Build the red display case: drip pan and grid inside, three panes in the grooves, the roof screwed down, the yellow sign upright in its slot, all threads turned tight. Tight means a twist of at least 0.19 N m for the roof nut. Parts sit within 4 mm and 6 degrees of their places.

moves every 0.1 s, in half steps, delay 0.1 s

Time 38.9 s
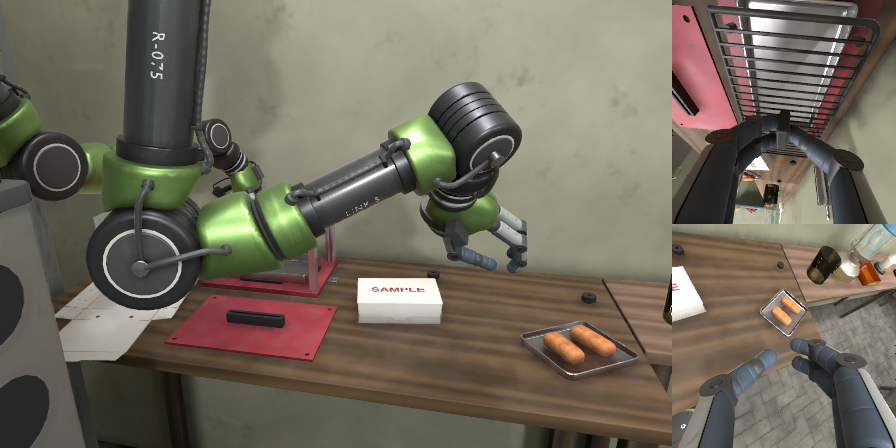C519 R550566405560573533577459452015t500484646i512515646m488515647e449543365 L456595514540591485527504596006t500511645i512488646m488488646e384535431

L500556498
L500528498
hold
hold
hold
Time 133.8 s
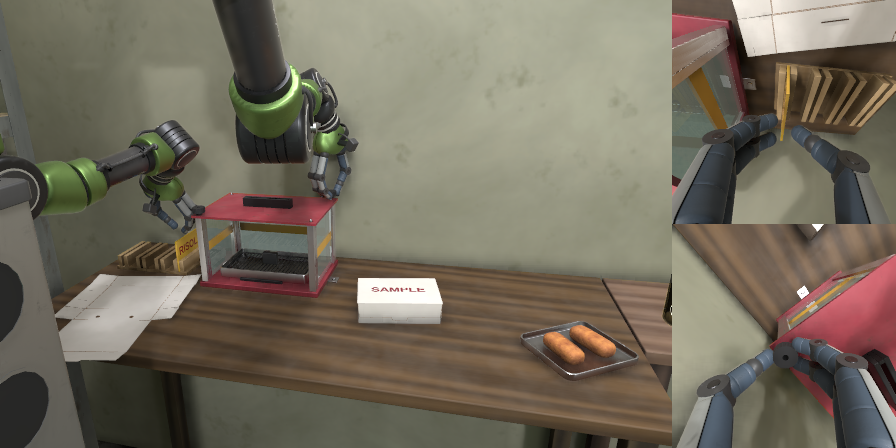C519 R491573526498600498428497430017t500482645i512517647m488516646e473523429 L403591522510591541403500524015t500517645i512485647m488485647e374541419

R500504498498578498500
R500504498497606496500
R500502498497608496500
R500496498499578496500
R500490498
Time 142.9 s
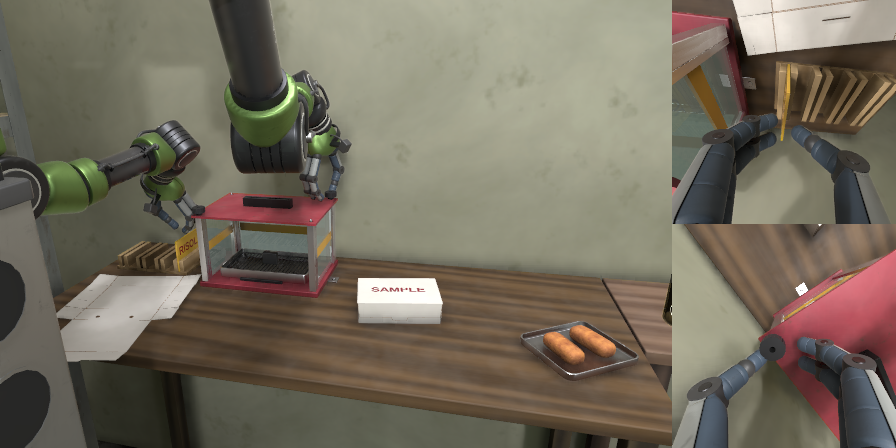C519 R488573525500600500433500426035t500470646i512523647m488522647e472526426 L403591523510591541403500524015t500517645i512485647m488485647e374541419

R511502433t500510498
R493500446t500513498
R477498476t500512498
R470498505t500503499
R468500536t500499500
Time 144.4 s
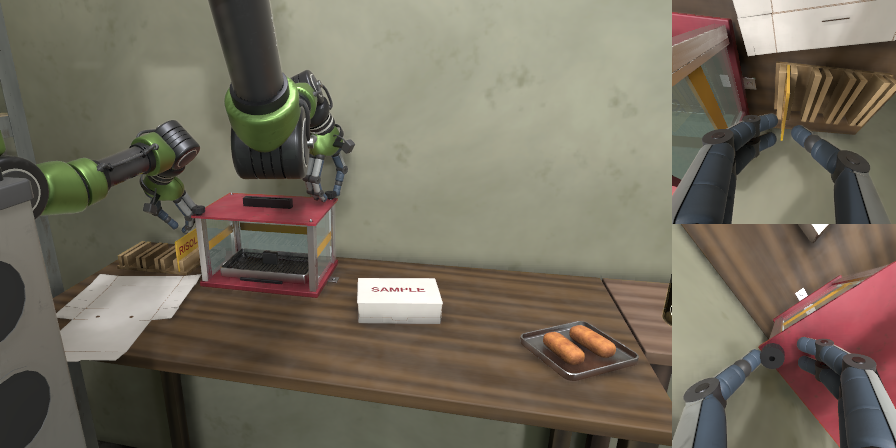C519 R490573523500600500433500426038t500467647i512523647m488522647e472528423 L403591523510591541403500524015t500517645i512485647m488485647e374541419

Rt500513497
Rt500514497
Rt500515497
Rt500516496
Rt500517496
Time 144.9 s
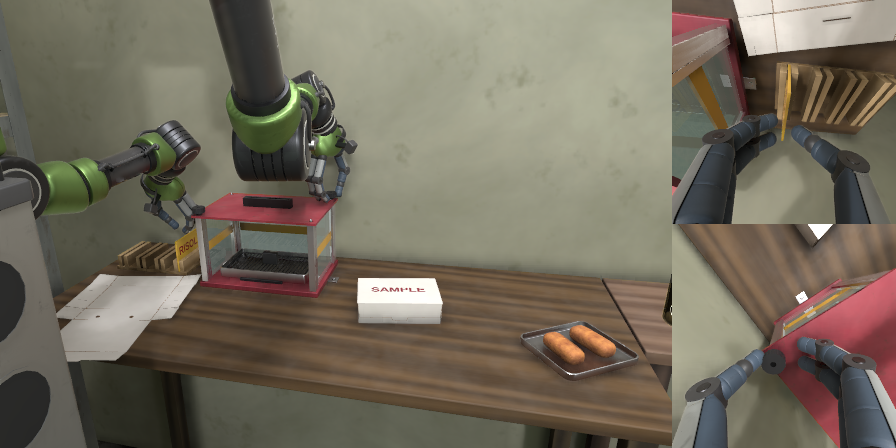C519 R491573522500600500433500426035t500470647i512523647m488522647e473528423 L403591523510591541403500524015t500517645i512485647m488485647e374541419

Rt500517495
Rt500518495
Rt500518495
Rt500518495
Rt500519495
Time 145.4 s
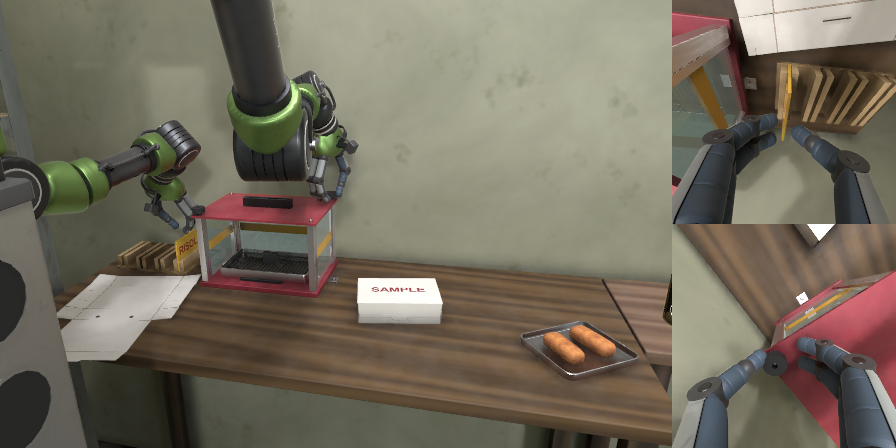C519 R491573522500600500432500426033t500473646i512523647m488522647e473528423 L403591523510591541403500524015t500517645i512485647m488485647e374541419

Rt500519494
Rt500519494
Rt500520494
hold
Rt500520494
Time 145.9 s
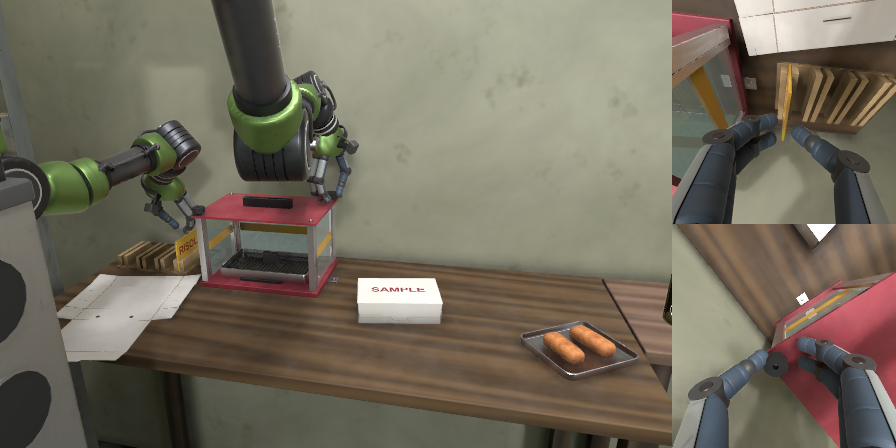C519 R491574522500600500432500426031t500474646i512523647m488522647e473528423 L404591522510591541403500524015t500517645i512485647m488485647e374541419

hold
Rt500520493
hold
hold
hold
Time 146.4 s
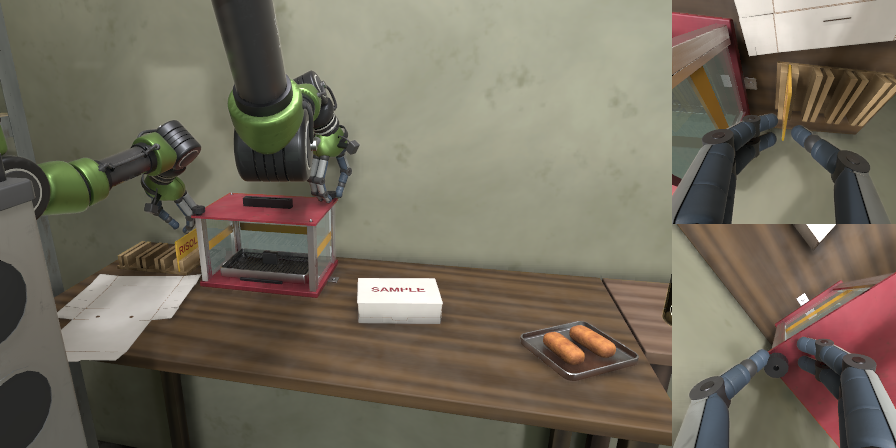C519 R492574522500600500432500427030t500476646i512523647m488522647e473528423 L404591522510591541403500524015t500517645i512485647m488485647e374541419

R483498493
R487496472t500520493
R489496451
R481494449
R478494465t500505498
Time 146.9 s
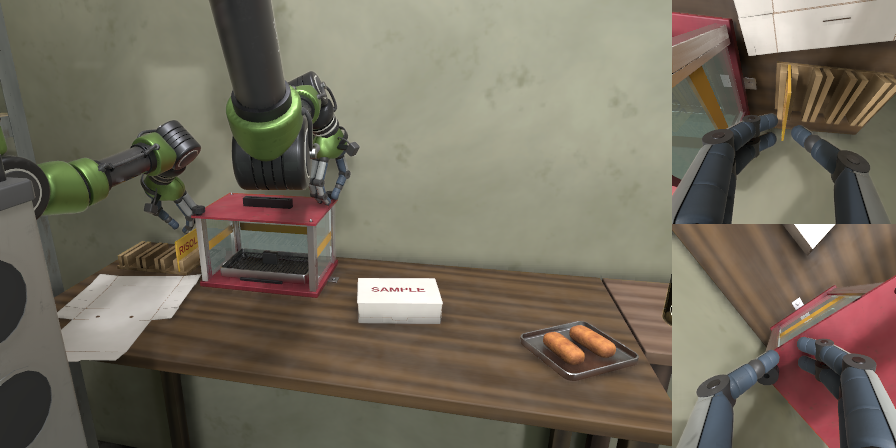C519 R491573517500600500432500426015t500491641i512523647m488522647e473530419 L403591522510591541403500524015t500517645i512485647m488485647e374541418

R473498497t500488505
R470502524t500483506
R470500550
R474500559t500492502
R486498561t500491502
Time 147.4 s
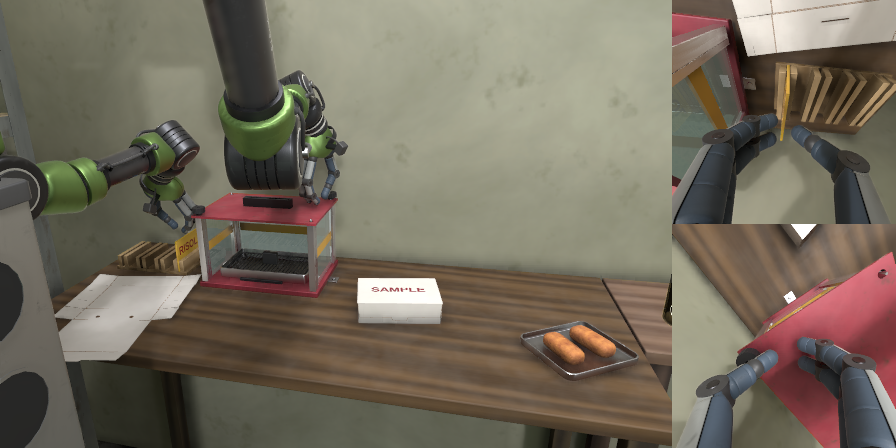C519 R485573519500600499433499426019t500486643i512523647m488522647e471530419 L403591522510591541403500524015t500517645i512485647m488485647e374541419

R503500552t500487503
R521502525t500488503
R530498495t500495501
R533498460t500501500
R530496440
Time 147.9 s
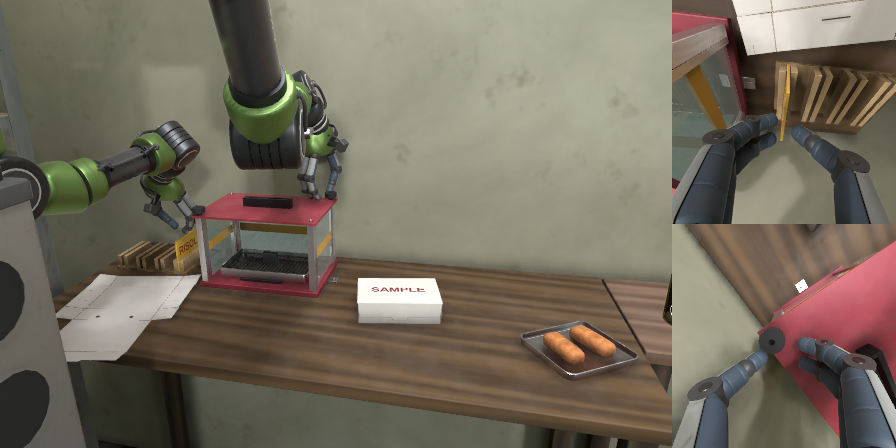C519 R487573526500600500433500426032t500473646i512523647m488522647e471525427 L403591523510591541403500524015t500517645i512485647m488485647e374541419

R522498431t500504499
R508500432t500511498
R488500453t500514498
R476500482t500510498
R468500516t500502500
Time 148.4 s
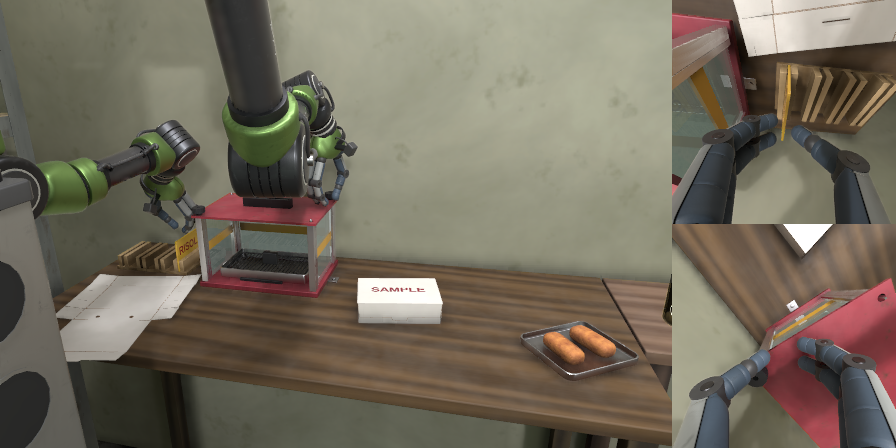C519 R489573514500600500433500426027t500479645i512523647m488522647e472532416 L403590522510591541403500524015t500517645i512485647m488485647e374541419

R467500540t500498500
R472498558
R481498564t500493502
R498500555t500489503
R514502536t500488503
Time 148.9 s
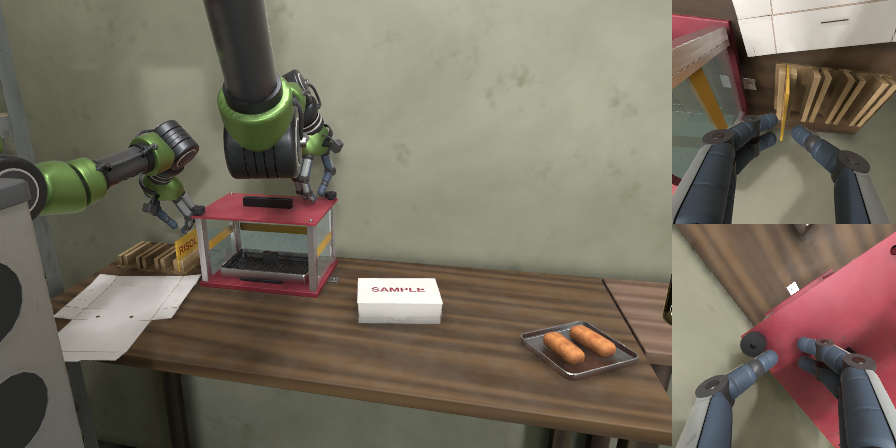C519 R483573524500600500433500426023t500483644i512523647m488522647e470528424 L403591522510591541403500524015t500517645i512485647m488485647e374541419

R527500503
R534498472t500499500
R531496446t500502500
R527498432
R514502430t500509499
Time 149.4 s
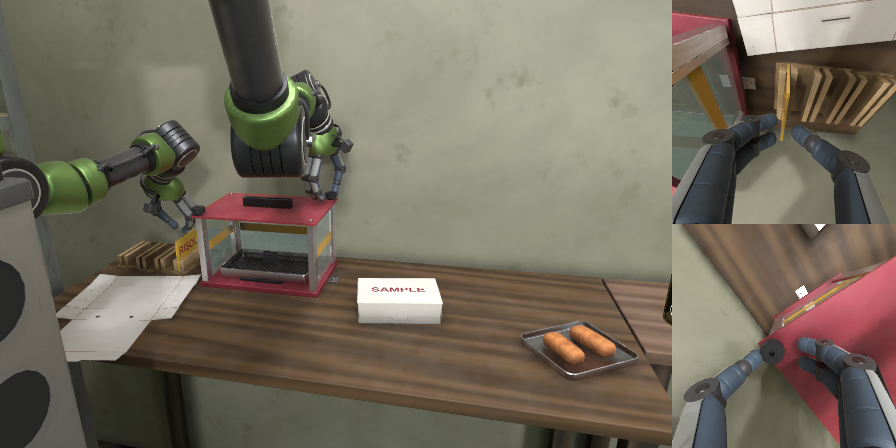C519 R489573523500600500433500426039t500466647i512523647m488522647e472527424 L403591523510591541403500524015t500517645i512485647m488485647e374541419

R496502442t500514498
R479498471t500512497
R470498503t500503499
R465500535t500499500
R469500554t500497501
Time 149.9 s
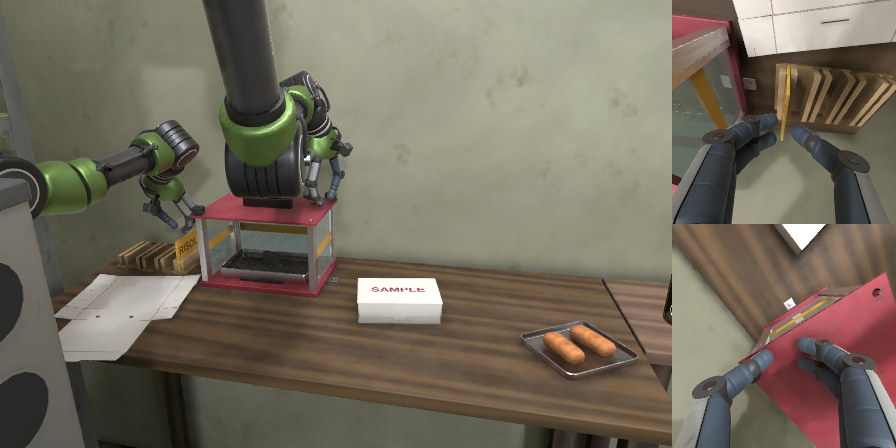C519 R487573515500600500433500426026t500479645i512523647m488522647e471532416 L403591522510591541403500524015t500517645i512485647m488485647e374541419

R479498563t500496501
R491500563t500490503
R510502545t500487504
R523502516t500489503
R531498480t500498500
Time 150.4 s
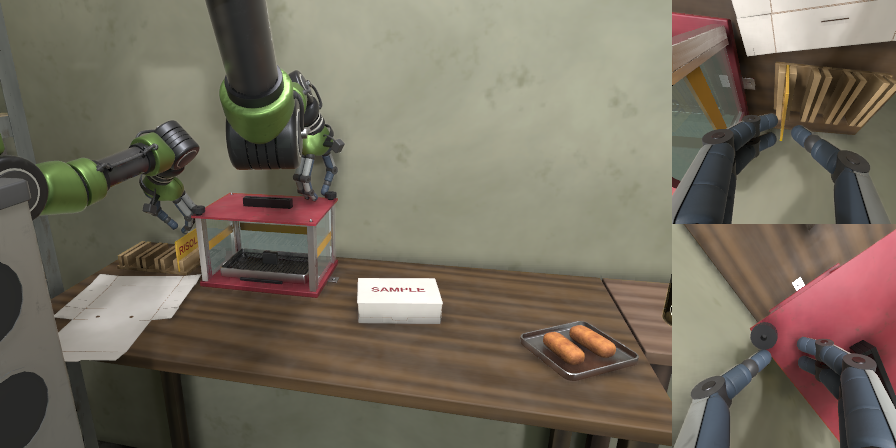C519 R484574527500600499433500426030t500475646i512523647m488522647e470525427 L403591523510591541403500524015t500517645i512485647m488485647e374541419

R533496460t500502499
R532498474
R531500501t500503499i500496500m500496500
R522502510t500503499i500495500m500495500
Ri500495500m500495500
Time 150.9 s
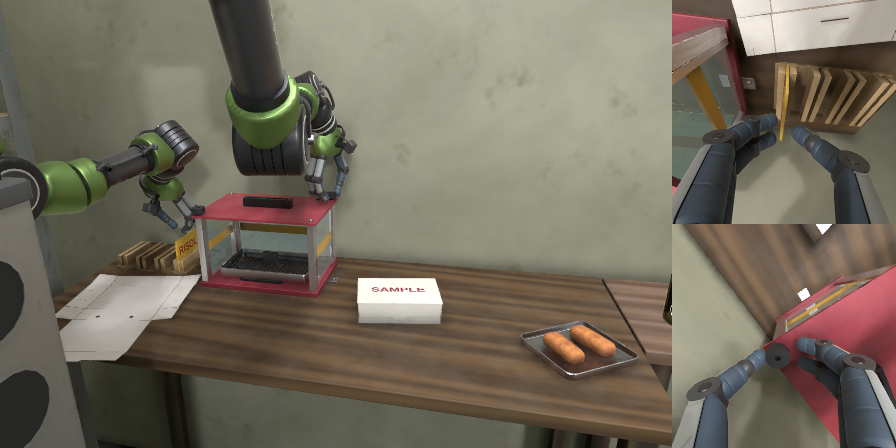C519 R491574525500600500433500426031t500473646i512521647m488521647e473527425 L403591522510591541403500524015t500517645i512485647m488485647e374541419

R503502504i500495500m500495500
Ri500495500m500495500
Ri500495500m500499500
R500500498t500504499i500498499m500497499
Rt500515495i500490496m500489496
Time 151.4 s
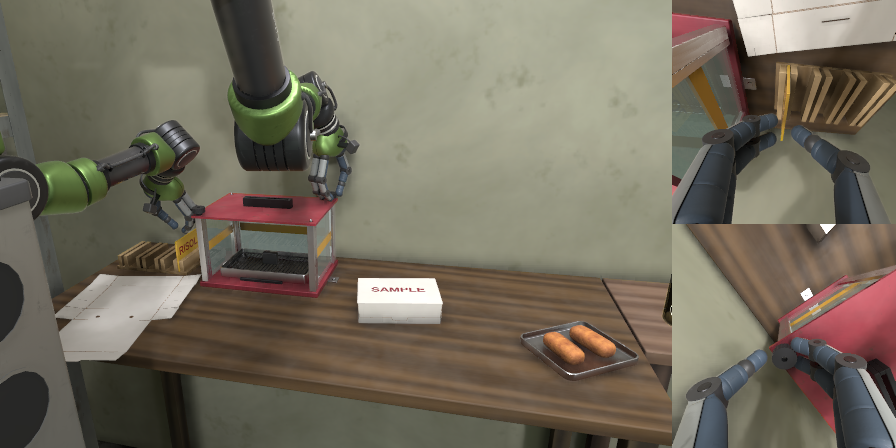C519 R491574525500600500433500426027t500473646i512516647m488518647e473525426 L403591522510591541403500524015t500517645i512485647m488485647e374541419

Rt500526489i500482491m500480491
Rt500531484i500475487m500474487
R500498500500502500500t500527487
R500496500500518500500t500527487i500476489m500474488
R500496500502536500500t500526487
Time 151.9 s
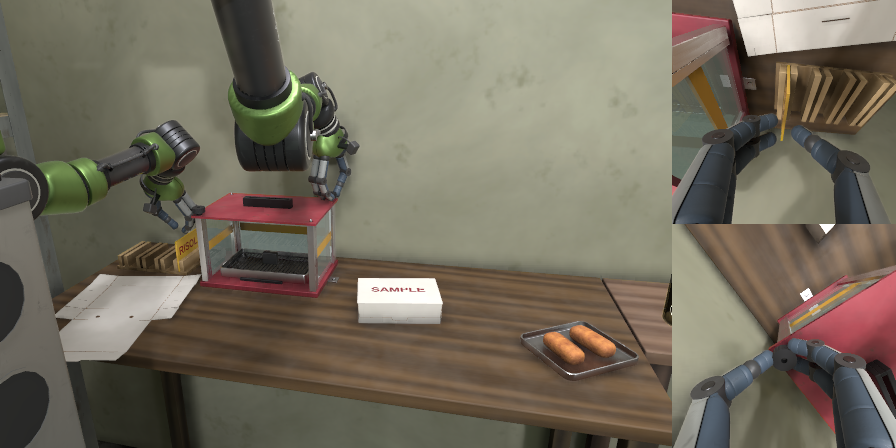C519 R491574525500600499432499426015t500481643i512513645m488515646e473525426 L403591522510591541403500524015t500517645i512485647m488485647e374541419

R500496500502548500500
R500496500502552498500m500473487
R500498498500498500500
hold
hold
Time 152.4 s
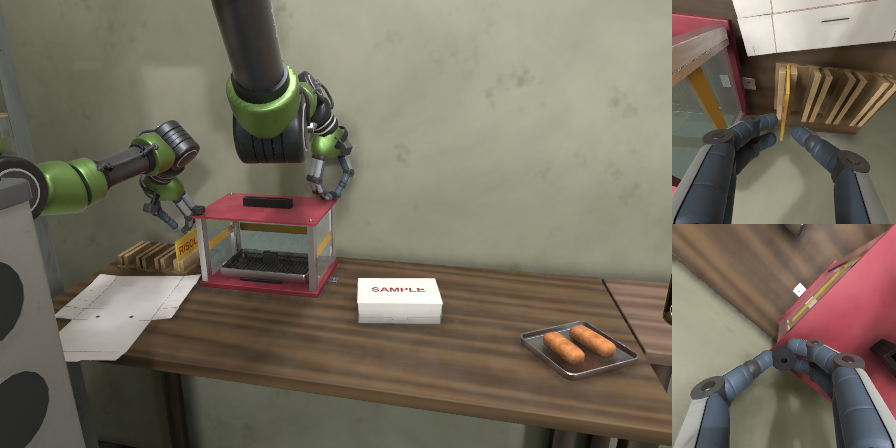C519 R491574525499600499420499440015t500481643i512512645m488515646e472523429 L403591523510591541403500524015t500517645i512485647m488485647e374541419

hold
hold
R500498498500514500500
R500498498500526500500
R500498498502524498500
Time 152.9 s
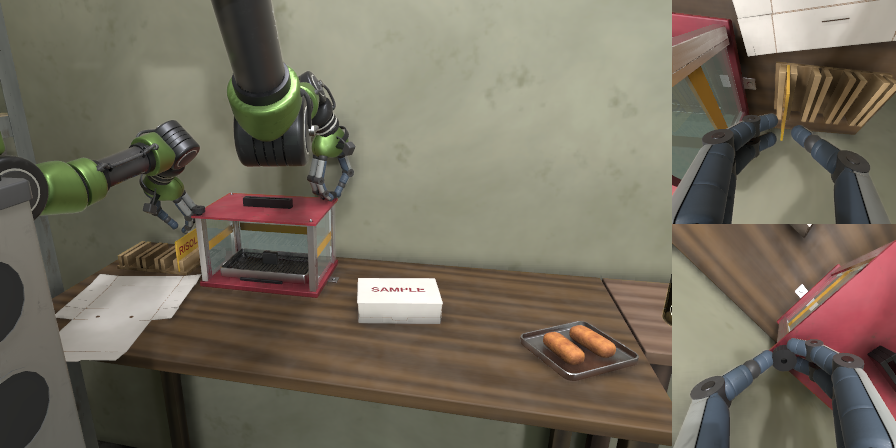C519 R491574525499600499419498442015t500481643i512512645m488515646e473524429 L403591522510591541403500524015t500517645i512485647m488485647e374541419

R500498500502514498500
hold
hold
hold
Rt500514495i500488496m500486495 L501510504
Rt500499500i500499500m500499500 L502524510
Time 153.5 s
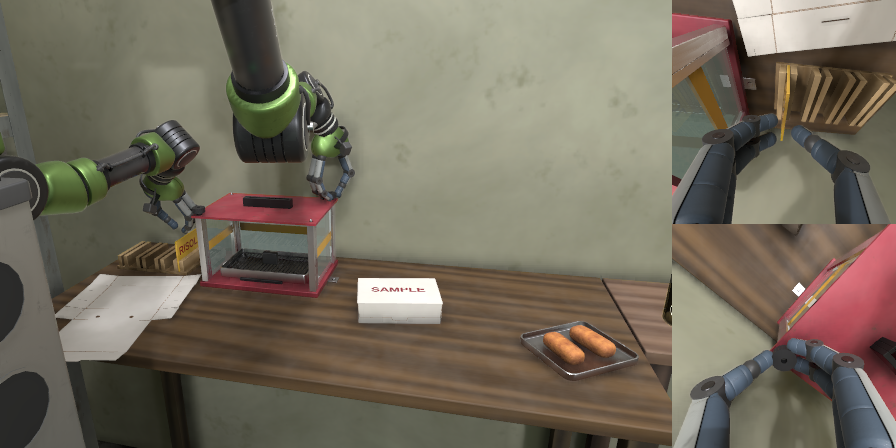C519 R491574525499600499416499446015t500481643i512512645m488515646e472523429 L403591522510591541403500524015t500517645i512485647m488485647e374541419

Rt500499500i500501500m500501500 L503536516
Rt500498500i500502500m500502500 L505540517
Ri500501499 L505538517
R500500498t500499500 L505532515t500496500i500505500m500504500
Ri500500499 L501522508t500495500i500506500m500505500
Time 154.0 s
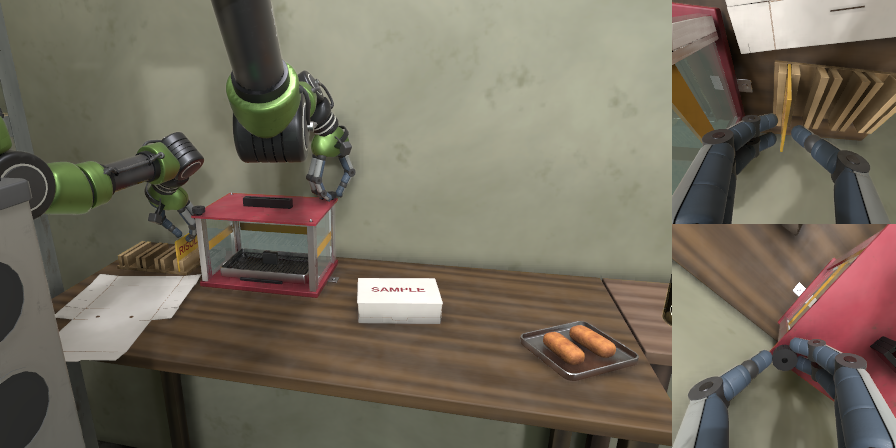C519 R492574525500600500415499447021t500479643i512515646m488518647e472523429 L404598526510591541403500524015t500517645i512485647m488485647e376540422

Rt500502499 L501512504m500505500
Rt500504499m500500499 Lt500495500i500506500m500505500
L500500500t500495500i500506500m500505500
Rt500503500 Lt500495500m500505500
Rt500503500 Lt500495498i500505498m500504498
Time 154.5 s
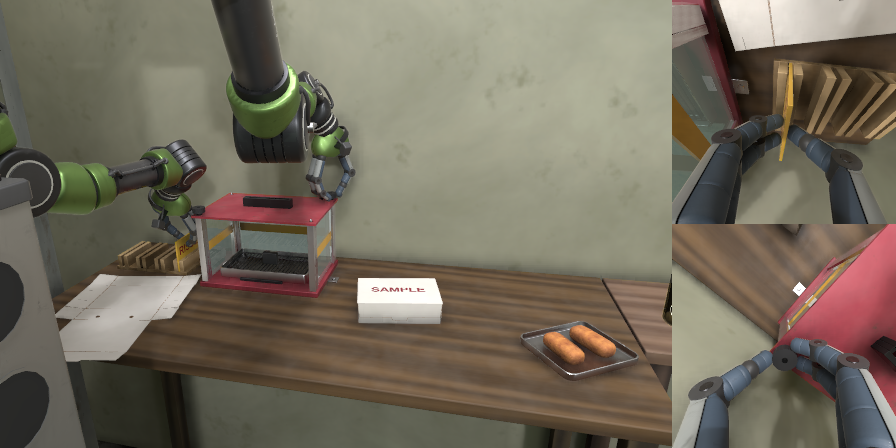C519 R492574525500600500415500447020t500480643i512516645m488519646e472523429 L404601527510591541403500524002t500511646i512492647m488491647e376540424

Ri500499500m500499500 Lt500483490i500515492m500513493
Rt500503499 Lt500472481i500523486m500522487
Lt500470479i500526484m500524486
R500496498t500504499m500498500 L498496498
R500486498i500498500 L498484498t500472481m500524486
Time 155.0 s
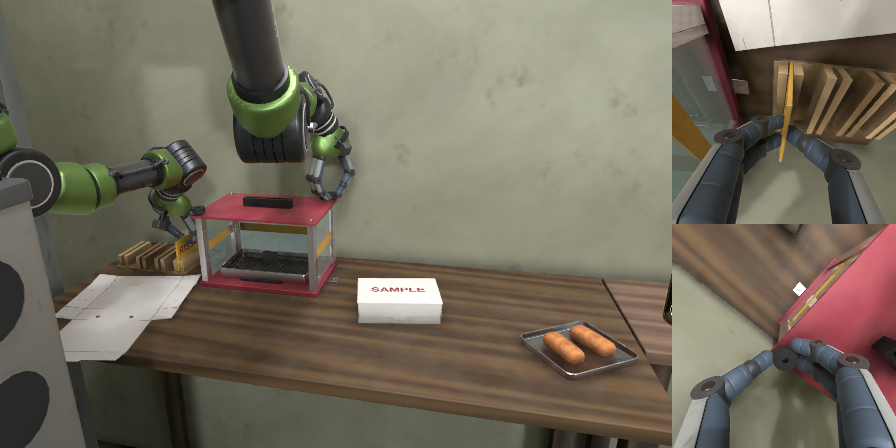C519 R492574525500600500415500447020t500481643i512516646m488519646e472523429 L404601527510591541403500524000t500508644i512494646m488493646e376540424

R497470494 L498468498
R495444483t500504499 L500442498
R494428467502502500500 L498418498502502500500
R510448439506508499500t500499501i500505500m500503500 L497398496502514498500
R530480418512514498500t500495502i500507500m500505500 L497388496502526498500
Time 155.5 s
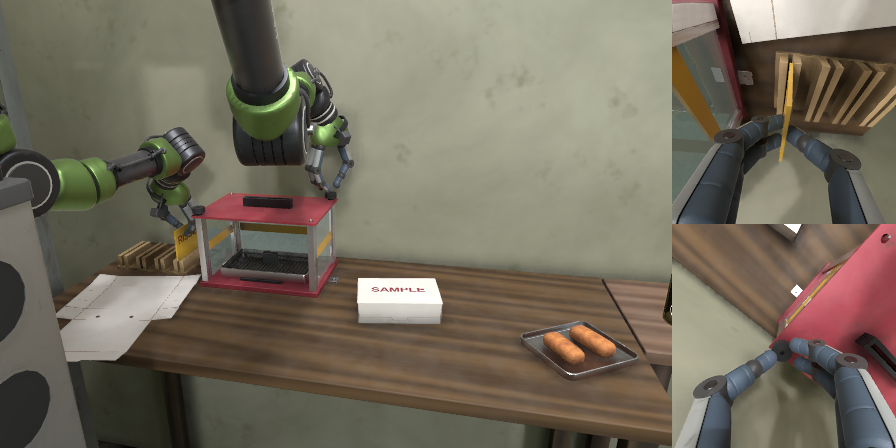C519 R491567523500600500415500447015t500484642i512515646m488518646e472524428 L404593527510591541403500524000t500508644i512494646m488493646e376540423

R549512398518520497500t500493503i500507501 L497386496500536498500
R555522389522524496500t500494502i500505501 L500388498500542498500
R554516383526526495500 L502394498502544498500
R549506378526524495500 L504402497502544498500
R543496375526524495500t500499500 L511412496501546496500
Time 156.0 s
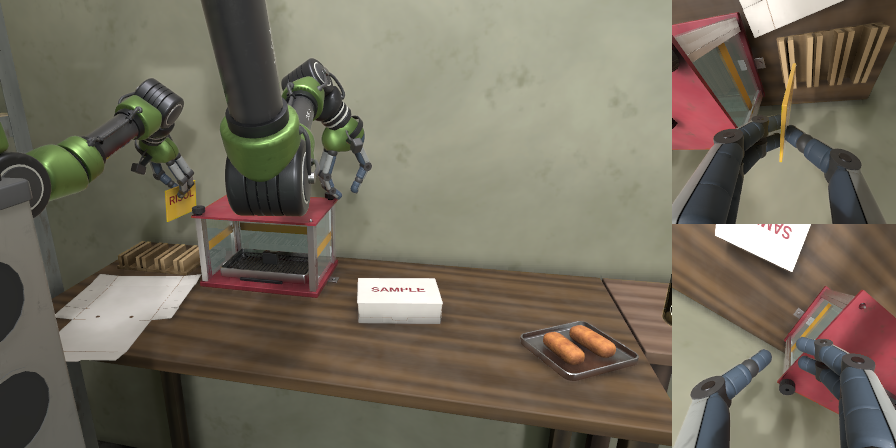C519 R500567502503599514409508460028t500477645i512522647m488523646e473538405 L404569527522590537412502548000t500507644i512494646m488493646e373541421

R541492373523524494500 L519424495499546496500
R541492375523524494500 L529438491499546496500
R543494377525524494500 L537448489499544496500
R543498385523522494500 L545460488499544496500
R539502398521518494500 L552468487499546496500
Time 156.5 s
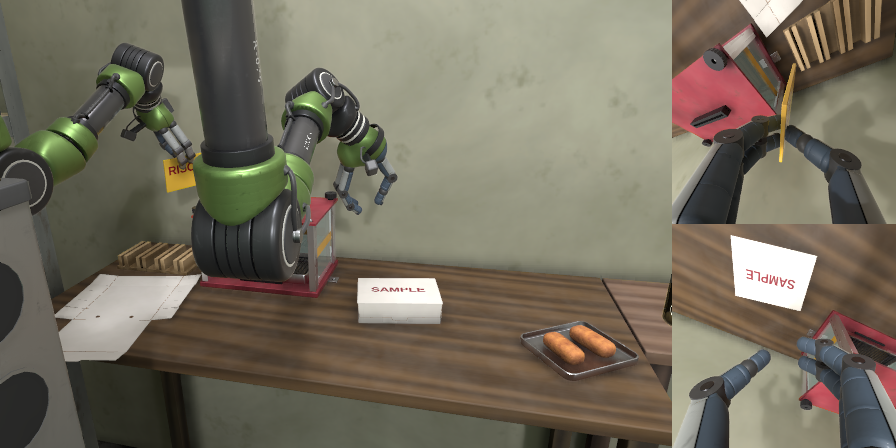C519 R510565476511594532404518480029t500476645i512522647m488523646e470545375 L409553526536590526434504575000t500507644i512494646m488493646e373540425

R529504422515514495500 L556478484499546496500
R521504446511510496500 L562486483499546496500
R511502470 L566492482497544496500
L570498482497544496500t500473482i500526484
L572500481497546496500
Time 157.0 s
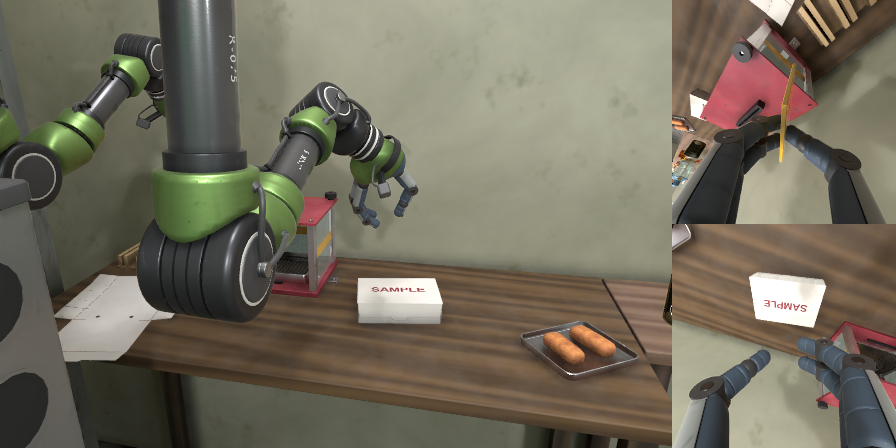C519 R517566460517589541403522493029t500476645i512522647m488523646e465544356 L423548522545589511464506593000t500507644i512494646m488493646e375538429

L574502481499546496500
L574500481499546496500
L573500479497544496500
L574500481497544496500
L574502481497544496500
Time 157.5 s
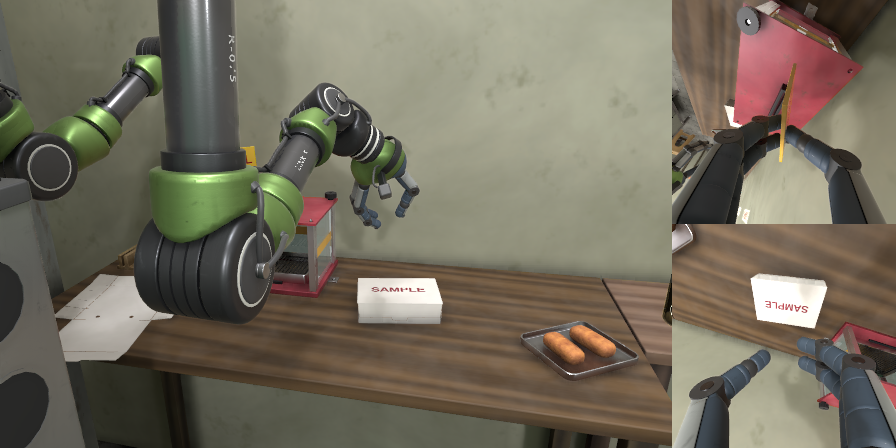C519 R517566459518589541403523493029t500476645i512522647m488523646e465544356 L439548518547588494498508600000t500508644i512494646m488493646e380535433

L568506482499542496500
L560512483499536496500
L540522487500526498500
L523526492
L507520495500506500500
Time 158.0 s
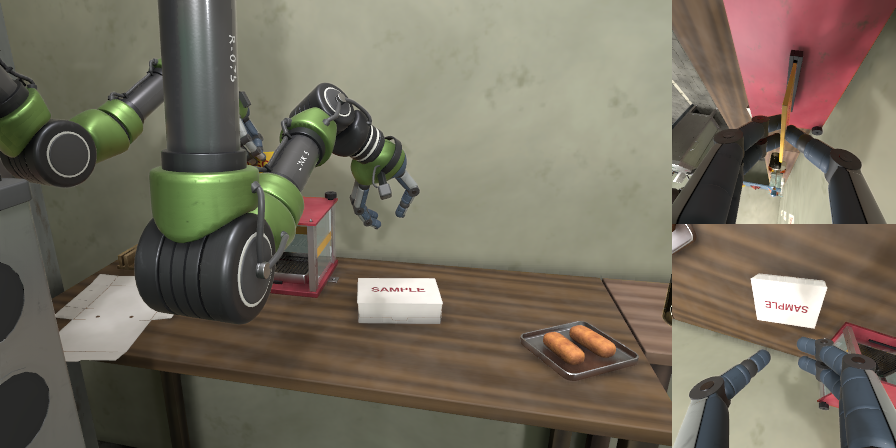C519 R517566459518589541403523493029t500476645i512522647m488523646e465544356 L453551514545587479528509596000t500508644i512494646m488493646e385532438

L502510498
hold
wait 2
Lt500473483m500525486
L498502498498498500500
L500504498
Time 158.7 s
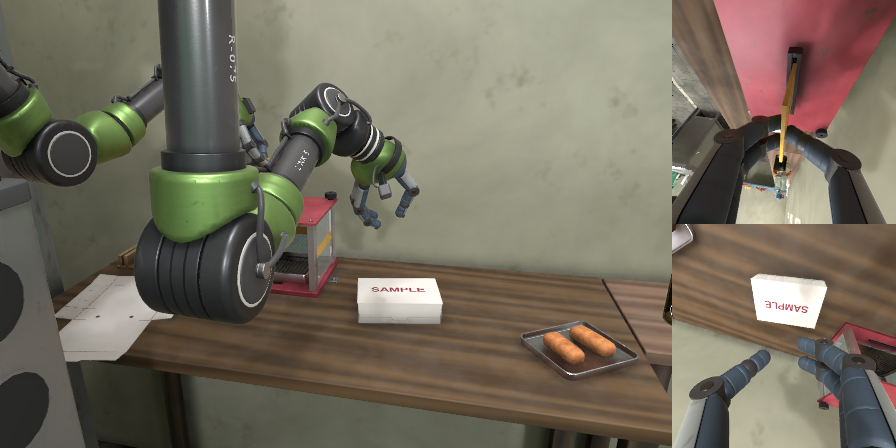C519 R517566459518589541403523493029t500476645i512522647m488523646e465544356 L455554514544587477530509595000t500508644i512494646m488493646e385532438

L500506500496498501500
L500506500496498501500
L500508500
L498510498
L496510499
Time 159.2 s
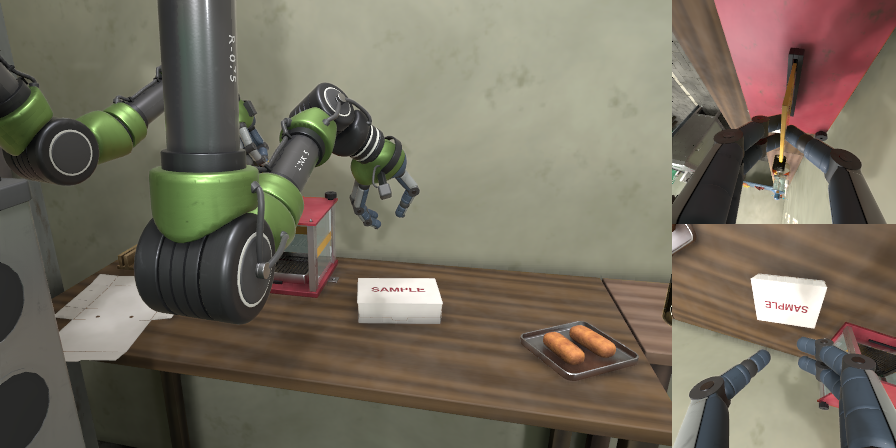C519 R517566459518589541403523493029t500476645i512522647m488523646e465544356 L455555514544586476529512595000t500508644i512494646m488493646e386531439

L496508499500500502500
L498506498501500504500
L500504498501500504500
L502504498501500504500
L502504498501500504500
